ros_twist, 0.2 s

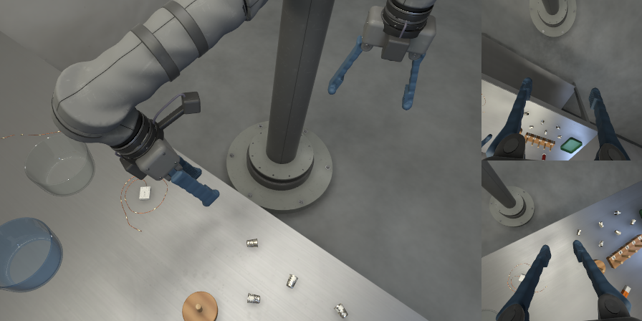R 589 -401 146, 6 45 -89, 90 36 24, 50. L 489 -55 203, 0 0 -100, 47 88 0, 124. Camera 897 -393 692, -53 11 -84, 20 98 0

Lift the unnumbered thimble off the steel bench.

right_twist: {linear: {x: 0.107, y: 0.095, z: -0.102}, angular: {x: 0.47, y: 0.26, z: -0.49}}
right_gripper: {position: 0.040}
left_twist: {linear: {x: 0.000, y: 0.000, z: 0.000}, angular: {x: 0.00, y: 0.00, z: 0.00}}
left_gripper: {position: 0.124}
